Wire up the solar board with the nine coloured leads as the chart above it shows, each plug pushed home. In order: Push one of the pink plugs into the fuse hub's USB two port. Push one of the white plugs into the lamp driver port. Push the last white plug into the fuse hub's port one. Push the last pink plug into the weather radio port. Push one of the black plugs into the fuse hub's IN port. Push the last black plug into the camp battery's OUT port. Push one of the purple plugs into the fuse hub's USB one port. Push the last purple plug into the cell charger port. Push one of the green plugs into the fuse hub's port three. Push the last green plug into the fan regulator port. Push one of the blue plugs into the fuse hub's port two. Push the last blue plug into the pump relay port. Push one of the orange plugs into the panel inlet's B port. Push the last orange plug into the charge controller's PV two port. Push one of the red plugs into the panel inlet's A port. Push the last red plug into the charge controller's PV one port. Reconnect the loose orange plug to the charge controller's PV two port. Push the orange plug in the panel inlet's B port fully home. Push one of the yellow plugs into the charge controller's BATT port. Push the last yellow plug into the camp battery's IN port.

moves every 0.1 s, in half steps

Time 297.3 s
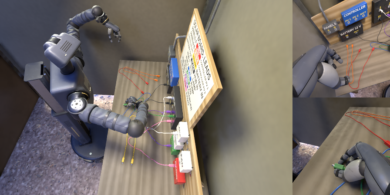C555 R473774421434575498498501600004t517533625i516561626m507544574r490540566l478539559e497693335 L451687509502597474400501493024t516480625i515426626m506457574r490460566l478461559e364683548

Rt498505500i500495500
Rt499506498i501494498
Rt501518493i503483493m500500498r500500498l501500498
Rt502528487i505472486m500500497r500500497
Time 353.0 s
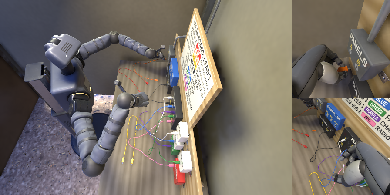C555 R498686372486597522583500556024t515520625i515574625m507543574r490540566l479539560e453682287 L549727511563577504507500400002t516465624i516442626m507454562r490457556l478458551e448686518

L521486496
L519488497
L513496498
L507500500
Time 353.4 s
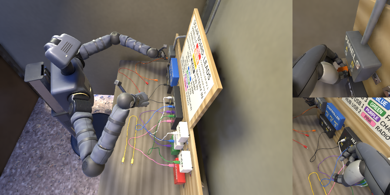C555 R498686372486597522583500556024t515520625i515574625m507543574r490540566l479539560e453682287 L553725510563577504507500400002t516465624i517442626m507455563r490457556l478458551e450686514

L506500501
L506500498500498500500
L506500498
L506502498t504480493i503521492l501500500
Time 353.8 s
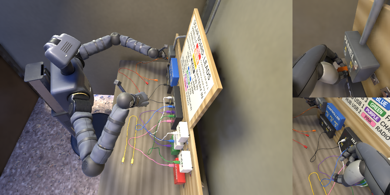C555 R498686372486597522583500556024t515520625i515574625m507543574r490540566l479539560e453682288 L554725510563577505508500400001t516465624i517442626m507455563r490457556l478458551e451686513

Lt504476491i503524489
L505502497t505474489i501529486
Lt507472487i498532482
Lt509469485i503535481
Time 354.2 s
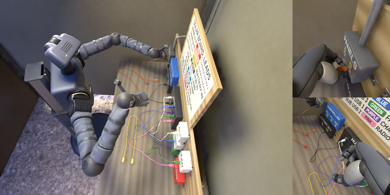C555 R498686372486597522583500556024t515520625i515574625m507543574r490540566l479539560e453682288 L554725511563577505508500400000t514464624i517442626m507455563r490457556l478458551e452686512

Lt509467484i506535481
hold
hold
hold
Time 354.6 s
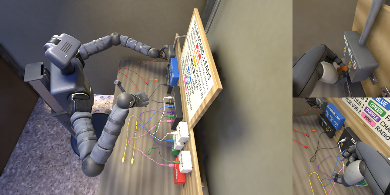C555 R498686372486597522583500556024t515520625i515574625m507543574r490540566l479539560e453682287 L554725510563577505508500400000t515464624i516442626m507455563r490457556l478458551e452686512

L503502501500498500500
L504504499
L504504499500498500500
L506504498500498500500
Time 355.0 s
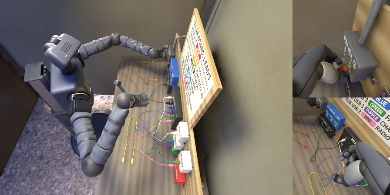C555 R498686372486597522583500556024t515520625i515574625m507543574r490540566l479539560e453682287 L554725510563577506509500400000t516464624i516442626m507455563r490457556l478458551e452686512

L507506500500498500500
L507506500500498500500
L509506499500498500500
L512508497500496500500
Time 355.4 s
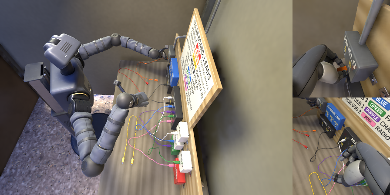C555 R498686372486597522583500556024t515520625i515574625m507543574r490540566l479539560e453682287 L555725510563577507511500401000t515464624i516442626m507455563r490457556l478458551e453686511

L513508494
L515508493500496500500t509467483
L517510494500496500500
L519510492500494500500
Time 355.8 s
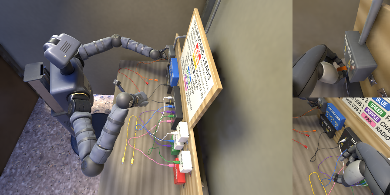C555 R497686372486597522583500556024t515520625i515574625m507543574r490540566l479539560e453682288 L555726510563577510515500401000t515463624i516441626m507455563r490457556l478458551e454687508

L522508493498494501500
L523508492498496501500t504467484
L524508494499498498500
L524510494
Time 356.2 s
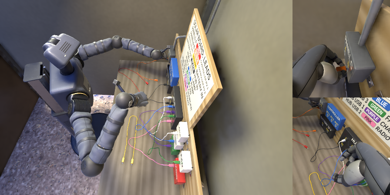C555 R497686372486597522583500556024t515520625i515574625m507543574r490540566l479539560e453682288 L556725510563577512520500402000t511461623i515440626m507455563r490457556l478458551e456687504

L522510490500500500500
L517508489
hold
hold
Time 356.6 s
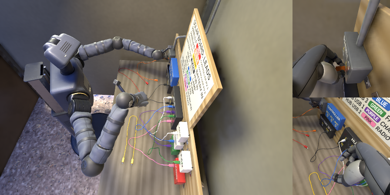C555 R497686372486597522583500556024t515520625i515574625m507543574r490540566l479539560e453682288 L557725510562577513521500402000t509460623i515439626m507455563r490457556l478458551e457687502

hold
L511508491
L506508494
L501506494
L497504495
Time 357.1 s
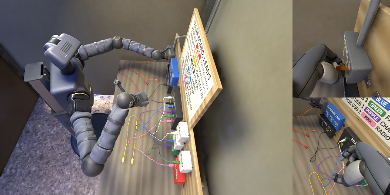C555 R498686372486597522583500556024t515520625i515574625m507543574r490540566l479539560e453682287 L557725510563577513521500402000t511461623i516439626m507455563r490457556l478458551e457687504

L498504497
hold
R500500500 L499504496
hold
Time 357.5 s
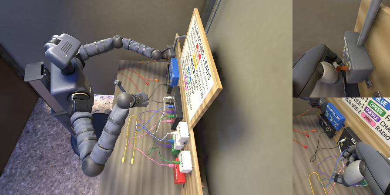C555 R498686372486597522583500556024t515520625i515574625m507543574r490540566l479539560e453682287 L557725510563577513520500402000t511461623i516440626m507455563r490457556l478458551e456687505

L500500500500500500500
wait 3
Lt506473487i506532484
Lt502488496i502514495
Lt500501500i500499500
Lt500502500i500498500
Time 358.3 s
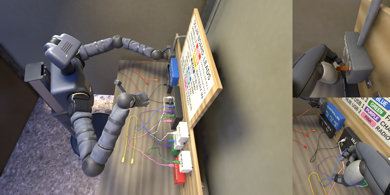C555 R498686372486597522583500556024t515520625i515574625m507543574r490540566l479539560e453682288 L557725510563577513520500402001t511463623i516438627m507455563r490457556l478458551e456687505

Lt500503500i499497500
L502500499t500503500i499497500
Lt502510500i500492499m500501504r500502503l500502502
Lt503515501i500489499r500501503l500501503
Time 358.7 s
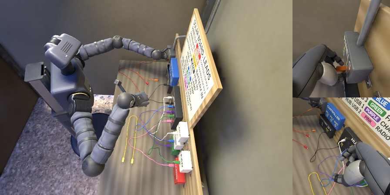C555 R498686372486597522583500556024t515520625i515574625m507543574r490540566l479539560e453682288 L557725510563577513520500402010t511469623i516432626m507456565r490458558l478459552e456687505

Lt504513501i500492499m500502505r500502507l501502505
Lt505512501m499500506r500501505l500500504
Lt506510501m499500506r500500504l500500503
Lt507509501m500499505r500500502l500500502
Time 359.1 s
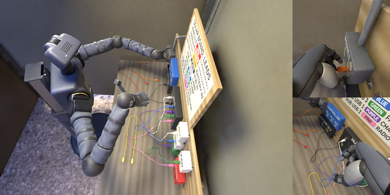C555 R498686373486597522583500556024t515520625i515574625m507543574r490540566l479539560e453682288 L556725510562577513520500402022t511478623i515426625m506457572r490459564l478460557e456687505

R501502497 L504500495t507508501r500500502
Lt508508501l500500501
L504498495t508508501r500501501l500500501
L495486496t509508501r500501501
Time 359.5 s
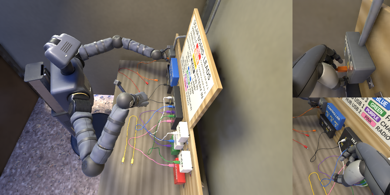C555 R498686372486597522583500556024t515520625i515574625m507543574r490540566l479539560e453682287 L556725510562577513520500402024t513480624i515426625m507456574r490460566l478460559e456687505

L481468496498502501500l501501501
L453452497498500504500t508505501
L423446502497500507500t499498500
L401460498497504507500t495495500
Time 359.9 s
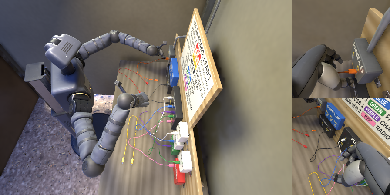C555 R498686372485597522583500556024t515520625i515574625m507543574r490540566l479539560e453682287 L544715509560579511519499402029t519485625i515426625m507456574r490460566l479461559e450681513

R498498504 L388488489498508508500t495494500
L399532473499514506500
L417568461498520501500t499498500
L429590453499524498500
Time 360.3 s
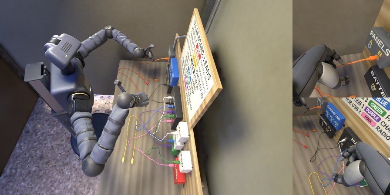C555 R498686372485597522583500556024t515520625i515574625m507543574r490540566l479539560e453682288 L524724502560580504507499400024t516480625i515426625m507456574r490460566l479461559e439681527

L431594452499524498500
L437596455499524498500
L450596456499522498500
L481594467498518497500
